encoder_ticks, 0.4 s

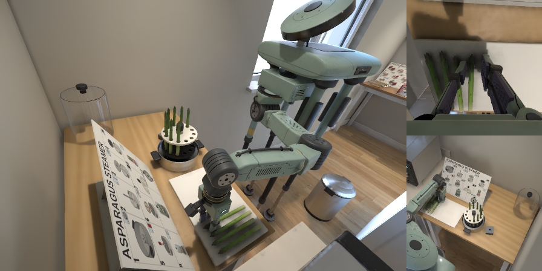R joints -74 97 84 81 -97 -100 167, 703 318 875, -6 0 -100, 8 -100 0, 27. Torso joints 603. Base. Camera 925 543 1423, -45 -67 -59, -87 47 12
1208,3157,3003,2969,943,908,3952,27,603,0,0,2048

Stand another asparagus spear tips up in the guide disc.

1207,3154,3005,2970,946,910,3952,8,603,0,0,2048
